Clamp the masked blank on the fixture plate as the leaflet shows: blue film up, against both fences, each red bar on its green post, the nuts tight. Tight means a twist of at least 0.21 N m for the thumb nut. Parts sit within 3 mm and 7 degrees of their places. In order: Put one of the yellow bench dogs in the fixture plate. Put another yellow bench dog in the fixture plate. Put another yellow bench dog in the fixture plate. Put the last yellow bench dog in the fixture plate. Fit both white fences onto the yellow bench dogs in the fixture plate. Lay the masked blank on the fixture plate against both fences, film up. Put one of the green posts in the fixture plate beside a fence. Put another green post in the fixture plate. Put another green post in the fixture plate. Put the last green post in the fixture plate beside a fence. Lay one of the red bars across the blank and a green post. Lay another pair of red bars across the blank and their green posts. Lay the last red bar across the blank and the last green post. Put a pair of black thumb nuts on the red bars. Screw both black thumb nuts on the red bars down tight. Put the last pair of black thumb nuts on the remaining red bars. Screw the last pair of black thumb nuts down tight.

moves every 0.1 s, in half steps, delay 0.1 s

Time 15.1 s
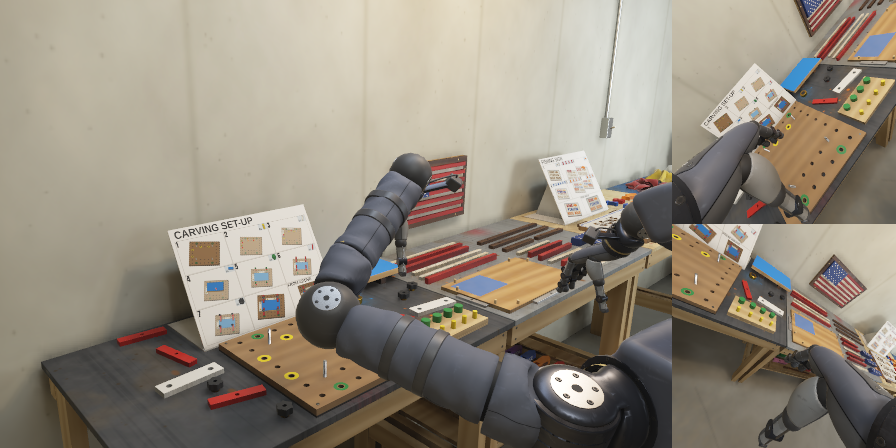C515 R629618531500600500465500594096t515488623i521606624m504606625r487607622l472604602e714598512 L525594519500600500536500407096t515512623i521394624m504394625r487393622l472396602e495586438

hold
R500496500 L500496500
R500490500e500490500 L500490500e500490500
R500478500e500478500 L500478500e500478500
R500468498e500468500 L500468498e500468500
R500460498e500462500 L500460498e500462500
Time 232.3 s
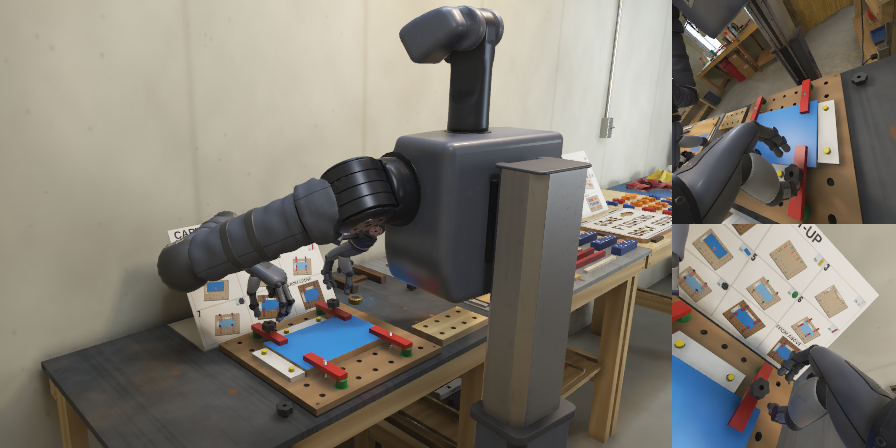C515 R502636594500600501431500572042t515519624i524575625m506575625r490540566l479539560e594610594 L460637551500600500404500529041t515481624i524425625m506425626r490459566l479461559e432585486

R578498578498470500500 L520496413500508500500
R578498578500470500500 L519500409500508498500
R576500578500470500500 L517500409498510498500
R576502580500470500500 L517500411498510500500
R576504580500470500500 L519504411498508500500
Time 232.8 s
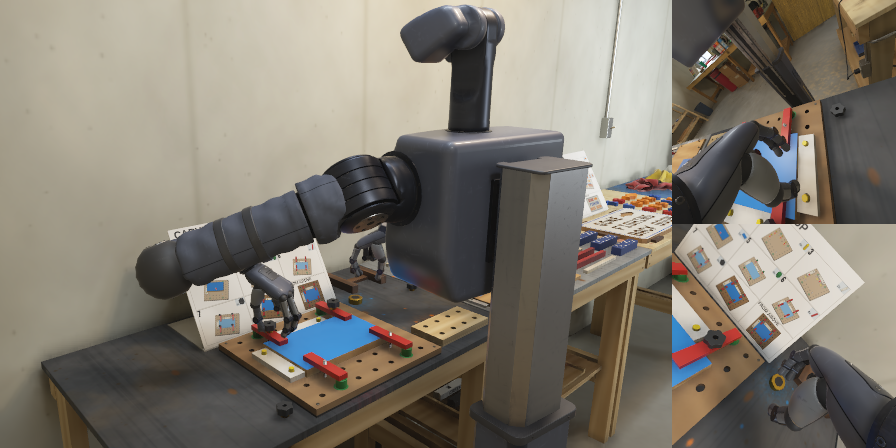C515 R523636616500600500413500550043t515518624i524576625m506576625r490540566l479539560e622597601 L465636527500600500407500537043t515482624i524424625m506424626r490459566l479461559e430580466

R576502578500468500500 L519506409500508498500
R576506578500468500500 L517508411500510498500
R576510578500470500500 L517514411498510500500
R576518578500470500500 L518524415498508500500
R572526576500470502500 L516532423500508498500
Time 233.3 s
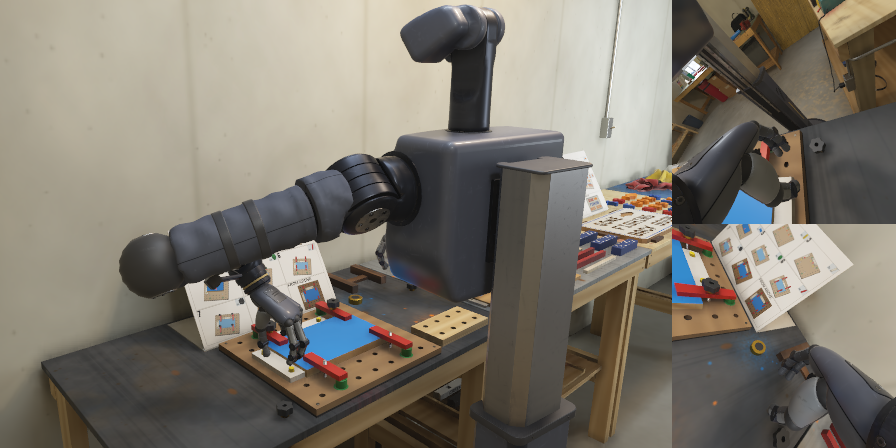C515 R544638637500600500403500523043t515518624i524576625m506576625r490540566l479539560e639583602 L471639503499600500411499545043t515482624i524424625m506424626r490459566l479461559e431571447

R561538565500472500500 L511540441500508498500
R547548548500476500500 L508546460500506500500
R526548529500480500500 L503542478498504500500
R511540511500486498500 L500532492500504500500
R504526502 L500518498
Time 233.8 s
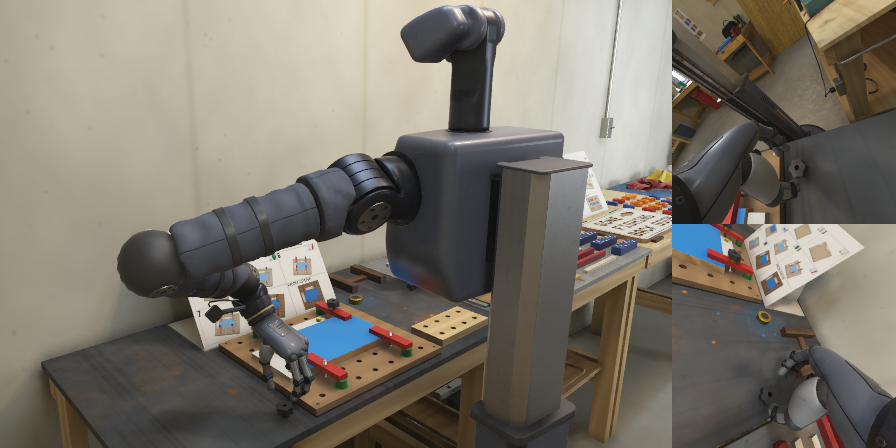C515 R556649651499600500400499501043t515518624i524576625m506576625r490540566l479539560e638584601 L473649491500600500413500550043t515482624i524424625m506424626r490459566l479461559e433568439

R502512500502498500500 L502508500
R502502500502498500500
L500500500
hold
hold
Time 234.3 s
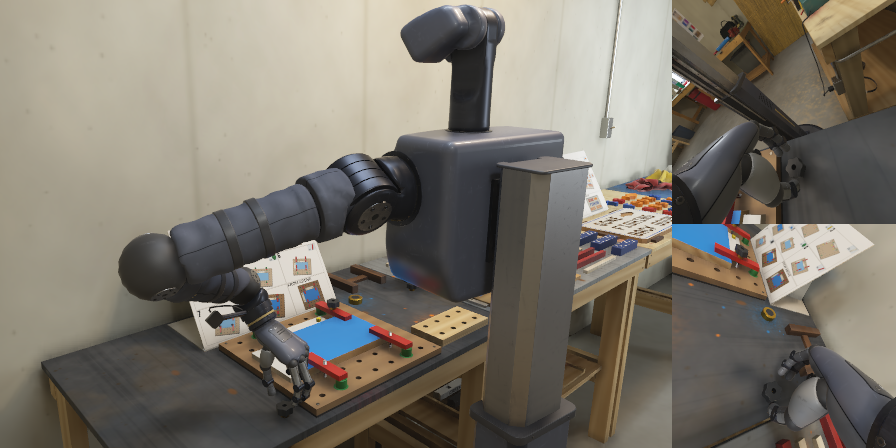C515 R557651651500600500400500499043t515518624i524576625m506576625r490540566l479539560e637586601 L473651491500600500414500551043t515482624i524424625m506424626r490459566l479461559e433569440

R500510500 L500510500
R500520500 L500520500
R500526500 L500524500
R500526500t500505500i500496500m500496500 L500524500t500495500i500504500m500505500
R500520498t500512500i500489500m500488500 L500520500t500488500i500511500m500513500
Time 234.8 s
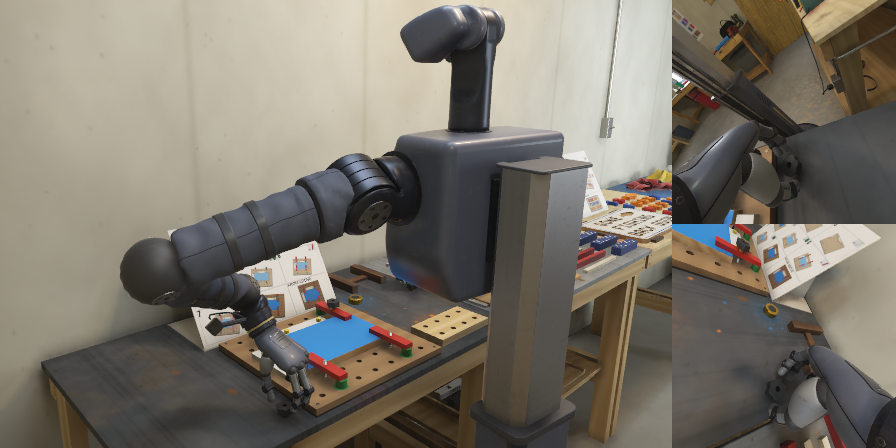C515 R557655651500600500400500499043t515518624i524576625m506576625r490540566l479539560e636587601 L473655491500600500414500550043t515482624i524425625m506424626r490459566l479461559e434571441

R498510498t500512500i500489500 L502512500t500488500i500511500
R500504500t500501500i499500500m500499500 Lt500498500i500501500m500502499
Rt500506498i499500499m500500499r500500499l500500499 Lt500494498i500500499m500501498r500500499l500500499
Rt501511497i499497499m500497498r500500497l500500497 Lt501488497i499503499m500503498r500500497l501500497
Rt501513497i499494499m500494498l501500497 Lt501486496i499506499m499506498
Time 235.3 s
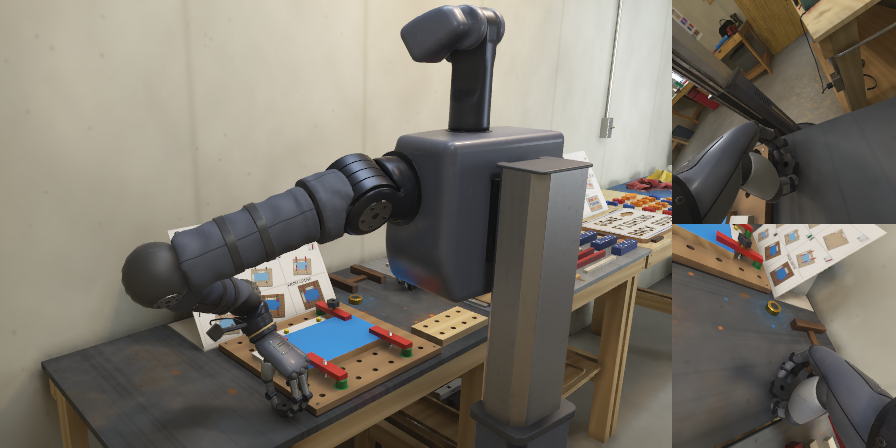C515 R557658651500600500400500499028t515527624i523569625m506569625r490540566l479539559e635589601 L473658491500600500414500551027t515474624i524431625m507432625r490459565l479461559e434572441

Ri499493499r500500497 Lt501488497r500500497l501499497
Rt501512497i499493499m500493498r500500497l501501498 Lt501488497i499508498m500508498r500500497l501500498
R500496500l500500498 Ll500500498
R500482500500498500500r500500497l500500498e504486506 L500490500m500507498r500500497l500500498
R498464496500494500500r500500497l500500498 L500480500
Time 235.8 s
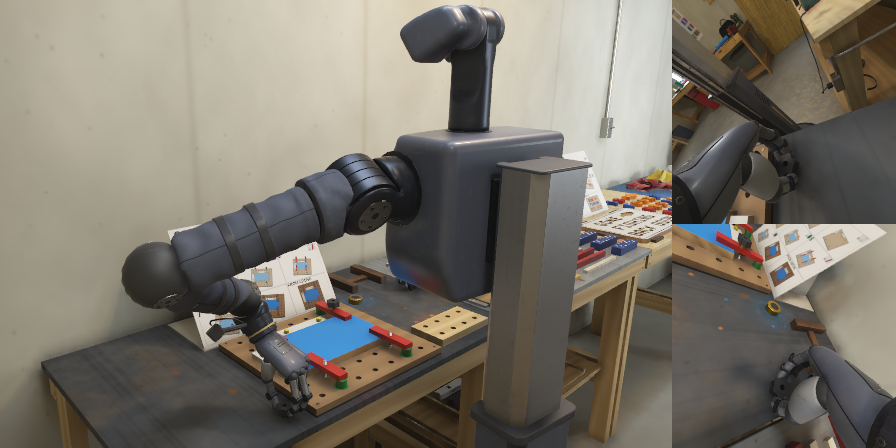C515 R557657651500600500400500499026t515528624i523569625m506568625r491540561l479540555e635589601 L473658491500600500414500550025t515473624i524432625m506433625r490460561l479461555e434572441

R493448476500484500500 L500474500500494500500t501487497r500499497l500499498
R487440451498476500500r499501498l500501498 L500472502498488500500
R480448427500470500500 L502468504500484500500
R475462407500466500500 L506464508500482500500r499499498l500499499
R473474397498464500500r500501498l500501499 L511462513500480500500
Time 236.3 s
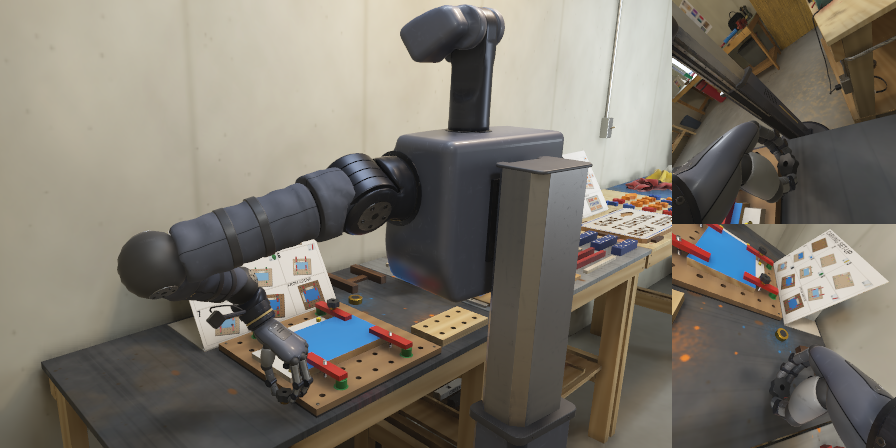C515 R553644639500600501402500478026t515527624i523568625m506568625r490541558l479541552e639583601 L474650492500600500409500542026t515473624i524432625m506433625r490459557l479459552e434568439

R473482395498464500500 L515462521500478500500
R471490395498464500500 L520468529500476500500
R471496393498464500500t500512497r500502499 L524476535500476498500
R471498393498464500500e484510505 L526484537500476500500
R471500393498464500500 L528488539500476500500
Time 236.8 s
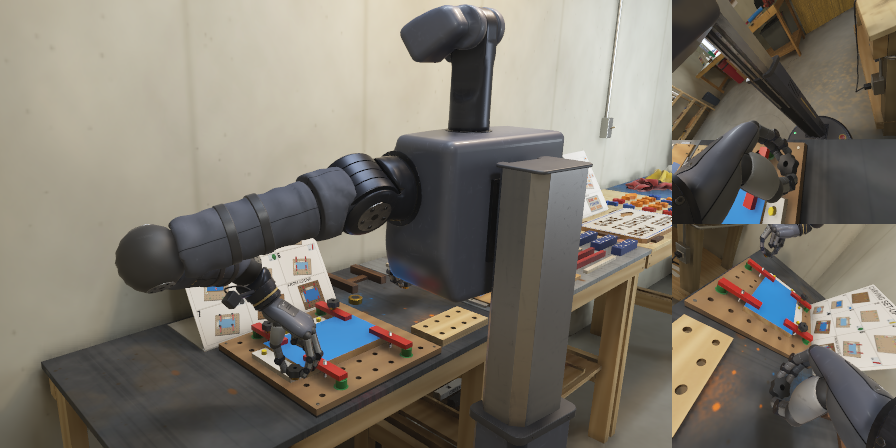C515 R546640610500600500415500447026t515527624i523568625m506568625r490543556l478542551e639584601 L479641499500600500402500522026t515473624i524432625m506433625r490458556l478459551e433565438

R471498395500466500500 L528494541500476500500e493514520
R471500393500466500500 L528498541502476500500
R471500393498464500500 L528500541502476500500
R471500393498464500500 L528500537500476498500
R471498395500464500500 L526500535500478500500
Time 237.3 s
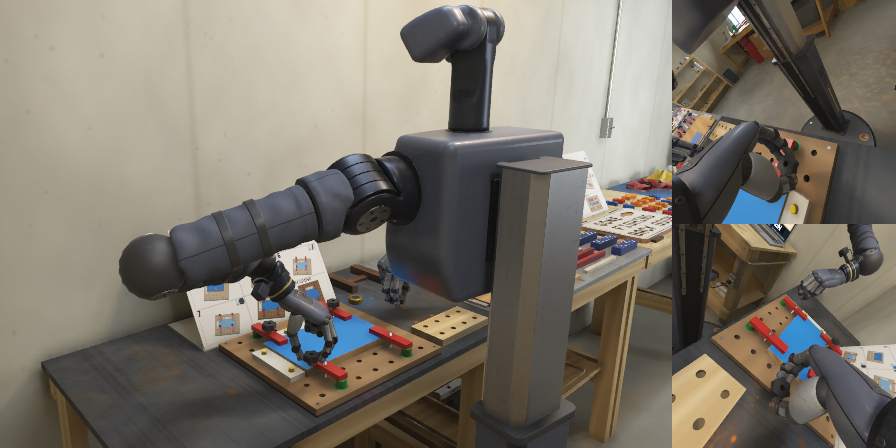C515 R538640580500600500438500422026t515527624i523568625m506568625r490543556l478542551e630590602 L486640510500600500400500499026t515473624i524432625m506433625r490458556l478459551e432570444

R471498397500466500500 L524500533502482500500
R475500405498468500500 L519500527502484500500
R478500417498472500500 L515500521500486500500
R485504441500480500500 L511504513500490500500
R490508464500486500500 L506508508502492500500
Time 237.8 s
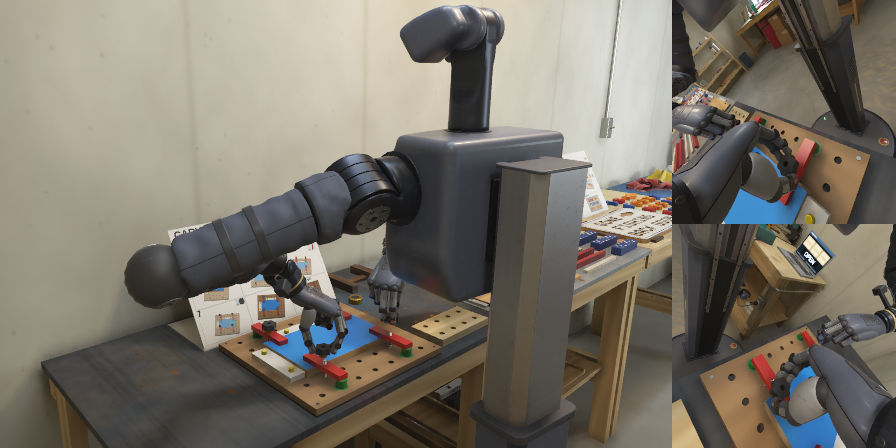C515 R531640557500600500462500408026t515527624i523568625m506568625r490543556l478542551e613599602 L491640517500600500401500484026t515473624i524432625m506433625r490458556l478459551e432576448

R495506482
L500502500
L500500500t500487497m500506498r500499499l500500499
R500500500
hold
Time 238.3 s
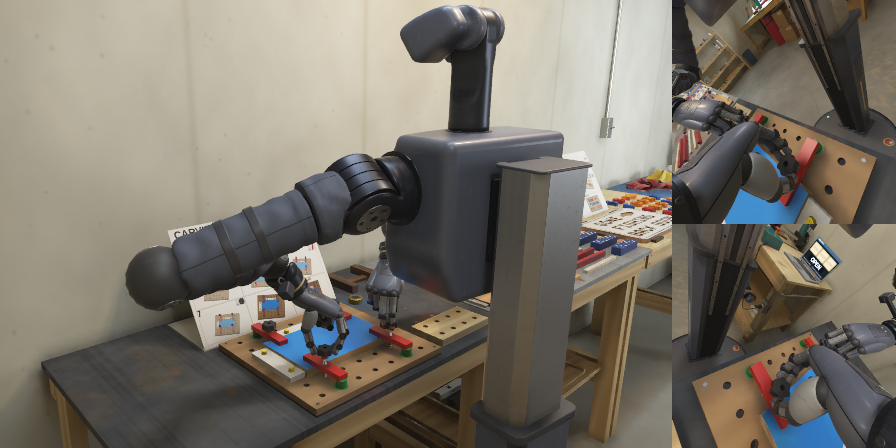C515 R530641552500600500468500405026t515527624i523568625m506568625r490543556l478542551e608601601 L492641518500600500402500480026t515473624i524432625m506433625r490458556l478459551e432576448

R500500500500498500500
hold
hold
R500508500 L500508500
R500514498 L500516500
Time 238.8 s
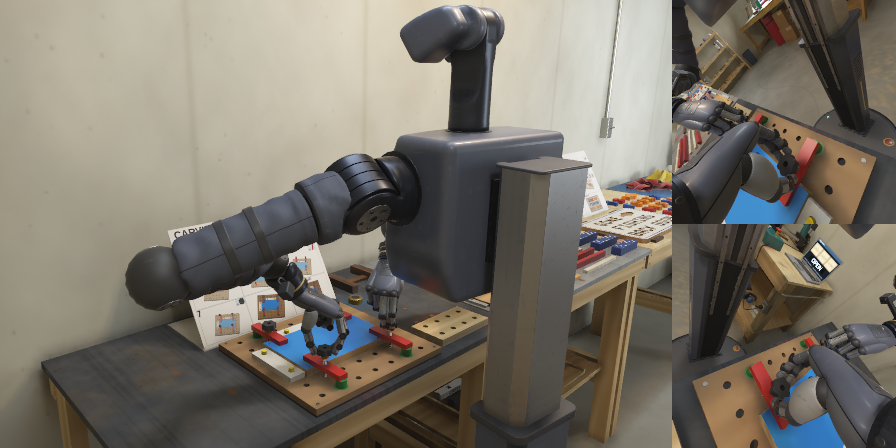C515 R530642552500600500468500405026t515527624i523568625m506568625r490543556l478542551e608601601 L492642518500600500402500480026t515473624i524432625m506433625r490457555l478459551e432576448

R502512498 L502514500
R502508500 L502506500
R500504500 L500502500
Rt502512497i500493498l500500499
hold
hold
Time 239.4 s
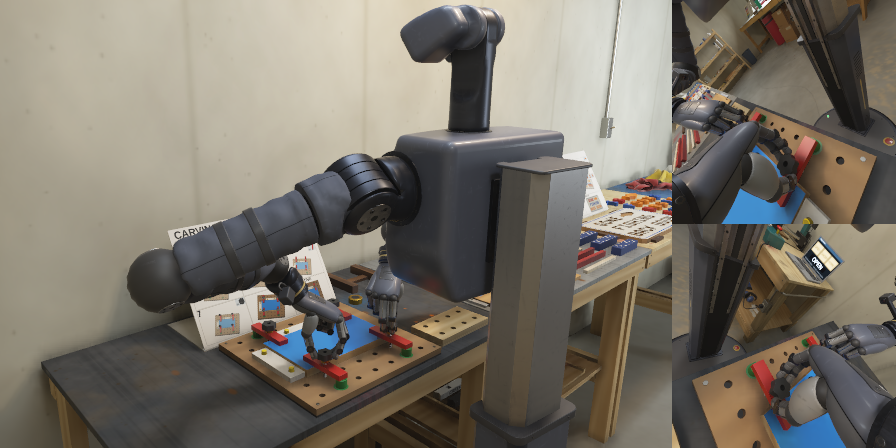C515 R530644551500600500468500405026t515527624i524568625m506568625r490543556l478542551e609602600 L492644518500600500402500480025t515473624i524432625m506433625r490457555l478459551e433577449

Rt501506498i499497499m500497499 Lt500493498i499503499m500503499
Rt499500500i499500500m500501500l500500501 Lt500501500i500501500m500501500
Rt500499500i499502500m500502500 L500500500t500502500i500499500m500499500
Rt500498500i500503500m500503500 Lt500503500i500497500m500497500
R500500500t500497500i500504500m500504500 Lt500503500i500496500m500496500
Rt500495500i500504500m500505500r500499502l501500501 Lt500505500i500495500m500494500r500501502l500501501
Rm500503500r500496504l501497503 Li500497500r500502506l501502505
Rr500499505l501499503 Lr500501504l501501504
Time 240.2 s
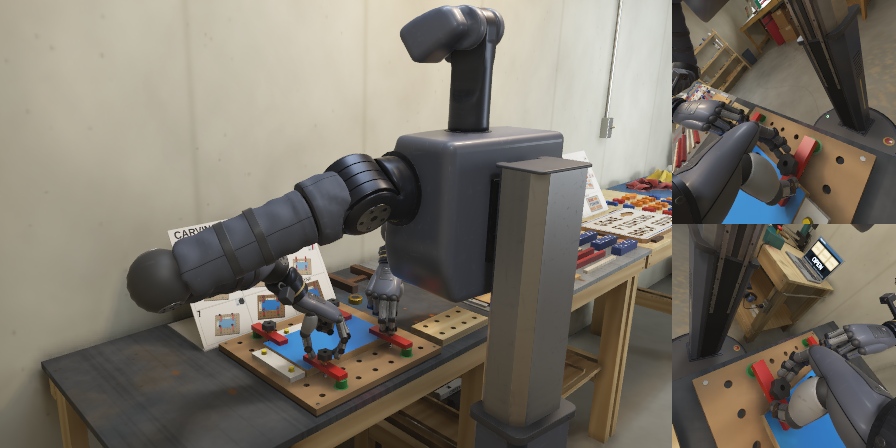C515 R530644551500600500468500405037t514522624i524573625m506574625r490543557l478541552e609602600 L492644518500600500402500480037t514479624i524427625m506427625r490458557l478459551e433577449

Rr500499503l501499506 Lr500501503
Rt501499500r500501504 Lr500501505l500501504
Rl500499504 Lt501500500
R500498500r500500503l500500502 Lr500500504l500500504
Rl500500501 L500498500l501500502
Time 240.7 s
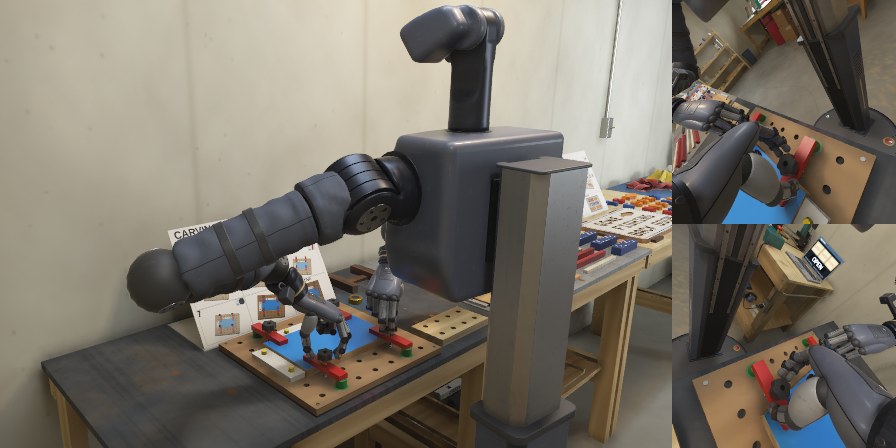C515 R530644551500600500468500405039t515520624i524574625m506574625r490541563l479539559e609602600 L492644518500600500402500480040t515480624i524426625m506426625r490460564l478461558e433577449

Rr500500502
R500494500r500500502 L500488500
R500488500r500499501 L500472500
R500480500r500499501 L498464504498494500500
R502474500 L493464512498486500500
